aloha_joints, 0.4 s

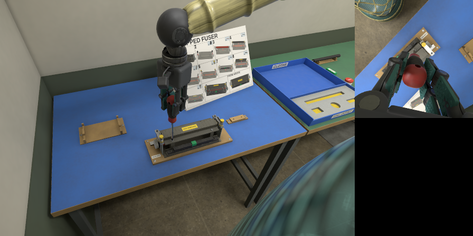R joints 126 53 50 129 -79 -70 144, 571 -219 238, 0 0 -100, 98 21 0, 31. Torso joints 703. Base. Camera 174 101 671, 55 -47 -69, -63 -78 3
[2.199, 0.922, 0.873, 2.245, -1.385, -1.215, 2.518, 0.28, 0.703, 0.000, 0.000, 0.000]

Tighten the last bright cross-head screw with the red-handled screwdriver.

[2.191, 0.931, 0.886, 2.240, -1.377, -1.227, 2.326, 0.19, 0.703, 0.000, 0.000, 0.000]
